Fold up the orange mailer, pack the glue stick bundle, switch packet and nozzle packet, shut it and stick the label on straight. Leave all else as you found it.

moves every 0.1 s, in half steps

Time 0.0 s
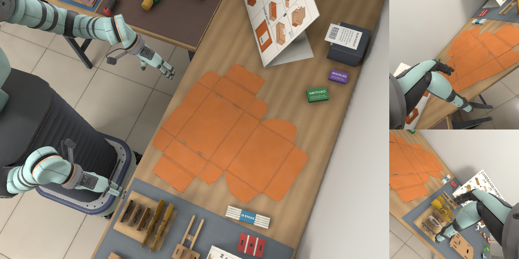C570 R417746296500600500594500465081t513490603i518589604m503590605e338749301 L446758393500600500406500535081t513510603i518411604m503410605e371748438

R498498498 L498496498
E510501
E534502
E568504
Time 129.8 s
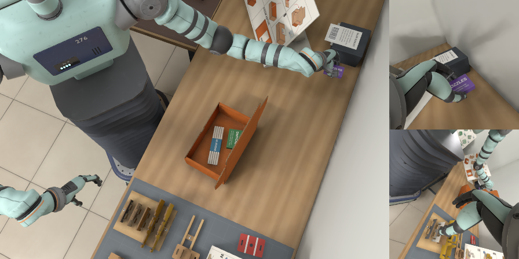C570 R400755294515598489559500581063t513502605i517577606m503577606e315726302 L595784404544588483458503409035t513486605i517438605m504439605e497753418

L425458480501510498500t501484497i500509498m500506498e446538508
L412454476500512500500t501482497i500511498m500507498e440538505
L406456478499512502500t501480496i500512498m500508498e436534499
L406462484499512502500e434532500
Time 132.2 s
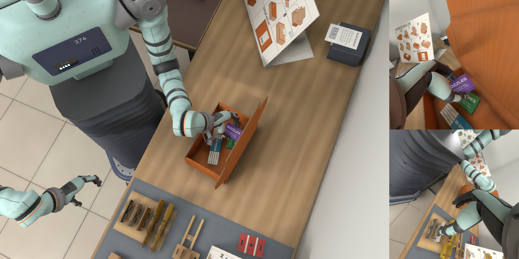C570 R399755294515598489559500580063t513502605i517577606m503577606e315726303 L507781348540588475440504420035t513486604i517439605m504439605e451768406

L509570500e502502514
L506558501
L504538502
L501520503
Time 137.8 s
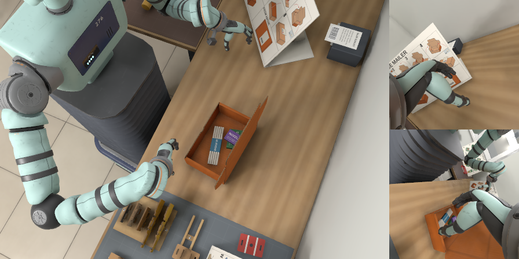C570 R462755317519598499504500600063t513502605i517577606m503577606e386726277 L514763420509598485405504470063t513498605i518423605m503423605e451765468

R503494498 L502492492501514497500
R511490496 L505484481503532493500
R519486493500498500500 L509478472505548492500
R524482490500496500500 L512474465504558491500
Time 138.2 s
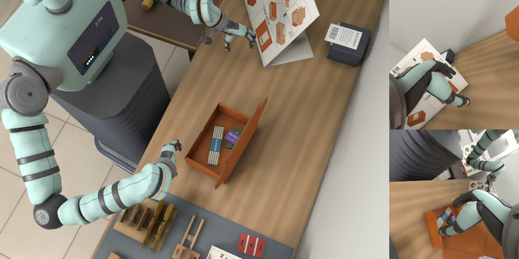C570 R465753316519598500503500600063t513502605i517577606m503577606e389725277 L515760415509598485400509496063t513498605i518423605m503423605e457761475

R531478486 L513472460504564491500
R535476484499498498500 L510470459504566491500
R535476481499496498500 L510468459503564489500
R538474482500496500500 L511468461503564489500
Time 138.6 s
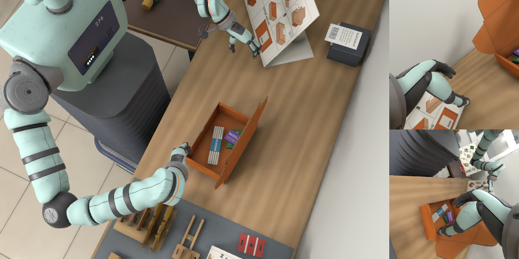C570 R473748312519598500501499600063t513502605i517577606m503577606e396721278 L518755406510598485411515544063t513498605i518423605m503423605e469751484

R538478482500496500500 L513470460504566491500
R538482482499496498500 L513470460504566491500
R540484481 L511470461503564489500
R541488480497498499500 L510472459503564489500
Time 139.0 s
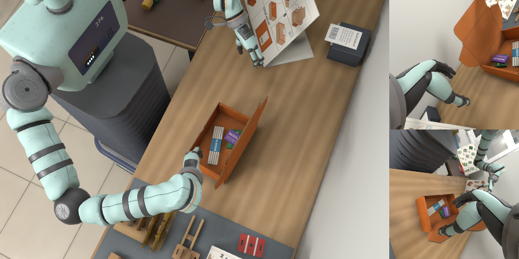C570 R482745307519598501498499600063t513502605i517577606m503577606e406717279 L521749397510598484444518581063t513498605i518423605m503423605e480742486

R540492481497496499500 L510476459504564491500e547472477
R539496479499496498500 L513478460504564491500e545476466
R535496481499496498500 L512482458503566489500e544478457
R530496484 L510484459503566489500e545480450
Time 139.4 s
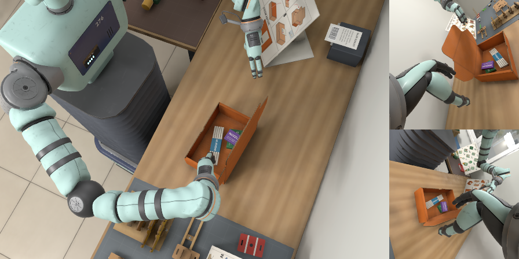C570 R491745303519598501495500600063t513502605i517577606m503577606e415713283 L524746387509598483491518598063t513498605i518423605m503423605e490736479

R522498489 L510488459505564490500e542482442
R512498493499500498500 L510490459505562490500e542480435
R505496497 L510492459504562488500e539478430
L511496461504564488500e536476425
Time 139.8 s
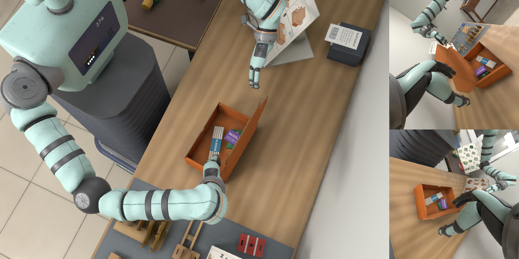C570 R494745302519598501495500600063t513502605i517577606m503577606e419712285 L527745378509598483539512591063t513498605i518423605m503423605e499731466

L511496461505564490500e533470419
L510496459505562490500
L510496459504562488500
L510496462504560488500
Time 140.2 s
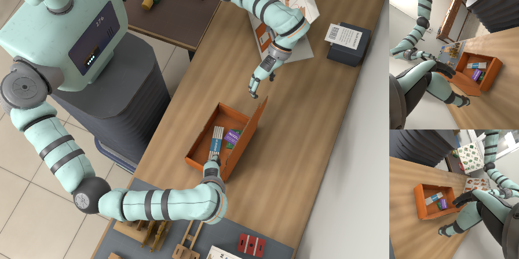C570 R494745302519598501495500600063t513502605i517577606m503577606e419712285 L530745369508598482578505562063t513498605i518423605m503423605e505724448

L506496468505550490500
L504496476505538492500
L502496487502520496500
hold
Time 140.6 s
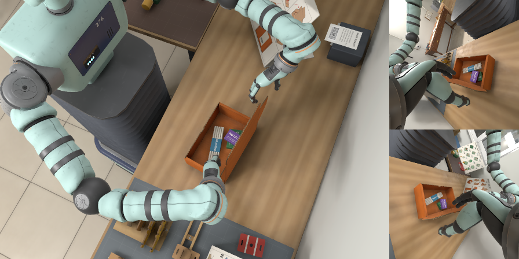C570 R494745301519598501495500600063t513502605i517577606m503577606e419712285 L531745365507598483591501542063t513498605i518423605m503423605e507717436

hold
hold
hold
R504516514t500502500i500499500m500497500 L489516490t500498500i500504500m500503500
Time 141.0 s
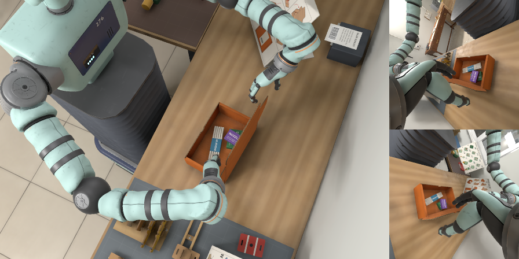C570 R494745302519598501495500600063t513502605i517577606m503577606e419712285 L531745364508598483590500543063t513498605i518423605m503423605e507717436

R509536527t500504500i500497500m500496500 L482536478t500496500m500502500
R511542531 L480542475t501482499i500513500m500506499
R512538528500504500500t500501500i500501500m500500499 L479538477499496498500t500499500i500502500m500501500
R506524522500514500500t500508500i500496500m500497499 L485524486499486498500t500486499i500509500m500506500
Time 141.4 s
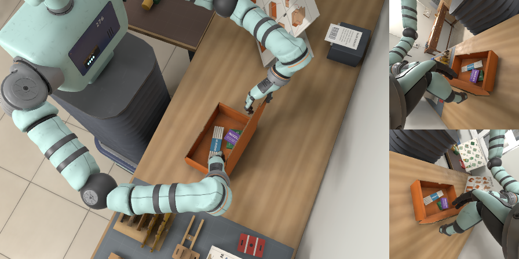C570 R497755308519598500497500600057t513505605i517575606m503574605e421717289 L528754359509598483589500545048t513489605i518431605m503427605e505722432

R502510515500524500500t500501500i500499500m500499500 L489512493500476500500t499506500i500495500m500499500
R497504511500532500500t500505500i500498500m500498500 L491504496500470500500
R496502509499536498500t500497500m500501501 L491500501500466500500t500509500
R493500509501536497500m500501500 L489498502500464500500t500507500m500499500
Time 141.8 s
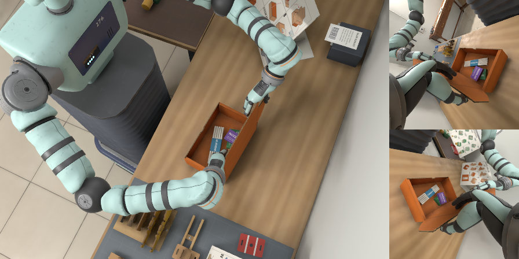C570 R497756310519598495522501598053t512507605i517573606m503573605e416721287 L526756358512598486576500565054t512494605i518427605m503427605e503727437

R492498510502536499500 L488498503498462501500t501503500e489528525
R492498510500536500500t501498500 L488498503497462499500
R493498511500536500500 L487498501499464498500
R494496513502536499500t503499500 L486498499500464500500
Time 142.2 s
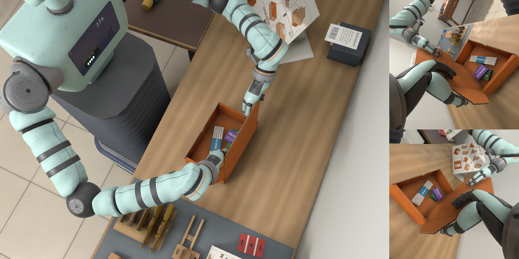C570 R496756312517598491547500588055t510505604i517573606m504572605e409724284 L524756358517598490555500583056t510496604i518427605m504428605e501732443

R493496516500536500500t504500500 L482498497498464501500t504499500
R495498519500538500500t505500500m499502500 L480496494498464501500
R500498523500538500500m499503501 L480496491500464500500t505498500m499498501
R503496528502534499500t506501500m498504501 L476496484500464500500m498497501
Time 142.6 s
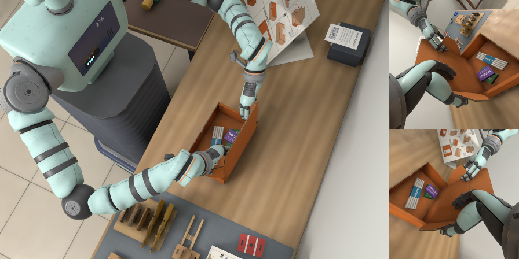C570 R495756316513598486570500572056t510504604i517573606m504571605e406725283 L520756357518598494531500595055t510496604i518427605m504429605e499735446

R509496534501530497500t506501500m498504500 L475496478500468500500t506498500m498496501
R514496538500520500500t507502500m498504500 L473498470500482500500t506498500
R518496538t506503500 L475498466500494500500t506497500m499496500
R512498523m499503500e520508518 L484498477
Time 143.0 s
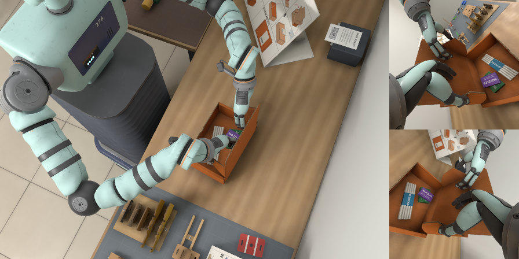C570 R499756323512598485577500563058t514503604i517573606m503574606e410726286 L515756351519598496519500598058t514497604i518427605m503426606e498736442

R503498510t503505501 Lt504496500
Lt502495501
Rt501505501m500501500
Rt500505500 Lt501495501m501501500
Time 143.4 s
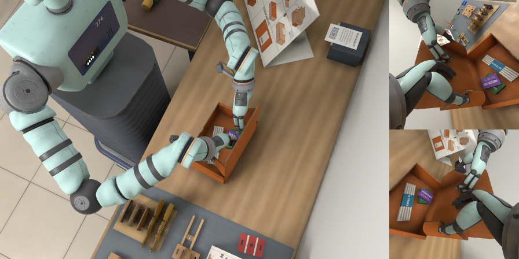C570 R499756323512598485578500563057t515504605i517573606m502575606e411726287 L515756350519598496519500598057t515495605i518427605m503425606e498736442

Rt498509500i500497500m501497500 Lt500495500
Rt499516499i500492500m501495499 Lm501502500
Rt499519498i500490499m501493499 Lt499496500
Rt499497500i500503500m500501500
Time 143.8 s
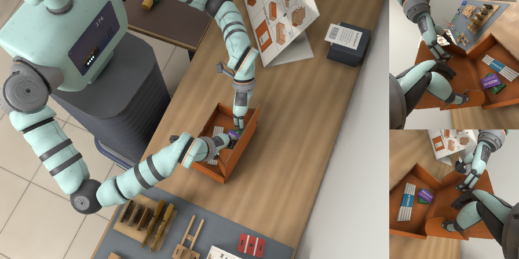C570 R499756323512598485577500563039t513516604i517565605m503570605e411727287 L515756350519598496519500598054t514494605i518427605m504426606e498736441

R497494499502502499500t499496500i500499500m500498501 L499494503498498501500t499499500i500504500m500503500
R490488492507504500500i500498500m500495500 L503488512498496508500t499500500i500505500m500505500e498504504
R484480481515508502500i500496500m500495500 L508480521493492516500i500505500e499502514
R476472472525514503500t501500500i500496500m500495500 L514472531490488522500i500505500m500505500e503496528
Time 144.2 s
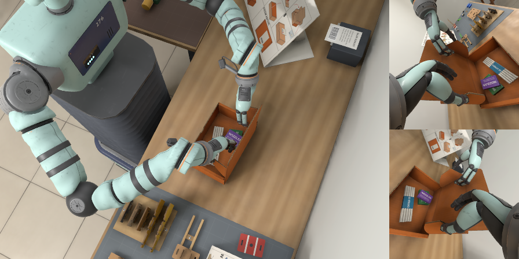C570 R497754321510599493580495559044t512509605i517565606m503566605e408726285 L516753353511599493515505599051t513495605i518432605m504431606e498736444

R472470465533516504500t501506500i500497500m500499500 L517470539490484530500t499500500i500505500m500506499e504494535
R472476461533516504500t501515498i500492498m500497499 L520476544489482532500t500494500i500503500m500502499e501500537
R474482460533516504500t501516498i500491498m500496499 L523482542488484531500t500490499i500504499m500502499
R475488459533516504500t500501500i500502500m500499500 L525488541488484531500t500498500i500501500m500502500
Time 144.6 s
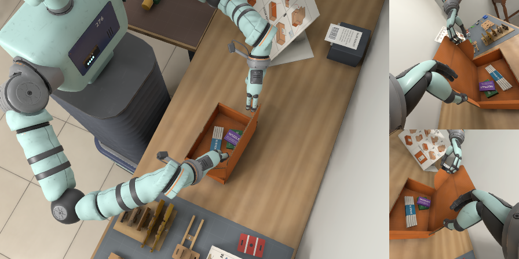C570 R491749313508598517587484546026t513521603i517557604m503563604e399726281 L520749362489598485500516599040t513489604i518437605m504435605e498736452

R478492460533518504500t499496501 L525492538488482531500t500496500
R487496466534518505500 L524496528488482531500t500489499i500506500m500503500
R496498474534516505500 L521500515489484532500t502473494i499516496m500507498
R505504481533516504500 L519504505489484532500t503466489i499522494m500511497
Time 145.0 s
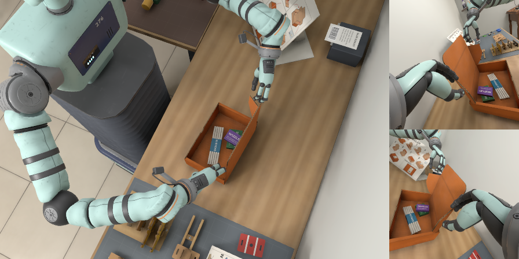C570 R489749306509591541593478529035t513516604i517564605m503564605e393728280 L525749367468591473482522596018t514473602i517446603m504440604e497737457

R510506485533518504500t500499500 L520506498488484531500t500506501i500494501m500498501
R511506487533518504500 L519506496487482529500
R512506488533516504500 L514506496488482531500
R509508492533516504500 L511508498488484531500
